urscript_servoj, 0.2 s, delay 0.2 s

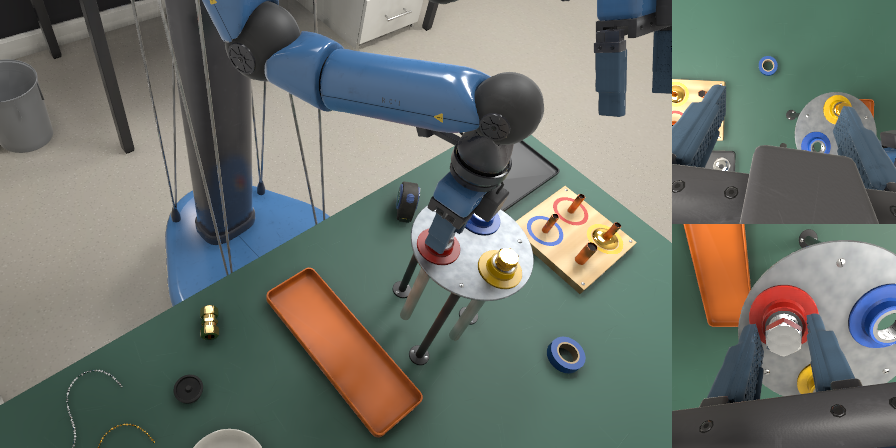R joints -16 25 83 0 -108 10, 561 -80 282, 0 0 -100, -10 99 0, 39. L joints -11 28 111 1 -105 0, 637 104 490, 56 -12 -82, -20 -98 1, 94. Torso joints 845. Base. Camera 725 -541 859, -37 48 -79, 68 72 12
servoj([-0.2762, 0.4312, 1.4467, -0.0035, -1.8779, 0.1731]) # right
rq_move(150) # right
servoj([-0.1953, 0.4962, 1.9343, 0.0094, -1.8240, 0.0024]) # left
rq_move(0) # left
set_torso([0.845])
set_base([0.000, 0.000, 0.0000])

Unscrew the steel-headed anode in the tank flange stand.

servoj([-0.2740, 0.4323, 1.4428, -0.0024, -1.8787, 1.0395]) # right
set_base([0.000, 0.000, -0.0002])
